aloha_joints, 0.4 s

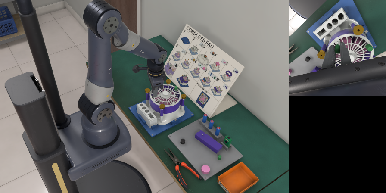R joints -5 16 116 0 48 26, 357 29 156, 0 0 -100, 35 94 0, 14. Torso joints 468. Base. Camera -215 -755 1128, 38 58 -72, 84 -55 1
[-0.094, 0.272, 2.030, 0.003, 0.843, 0.451, 0.13, 0.468, 0.000, 0.000, 0.000]

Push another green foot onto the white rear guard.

[-0.093, 0.296, 2.037, 0.003, 0.812, 0.449, 0.00, 0.468, 0.000, 0.000, 0.000]
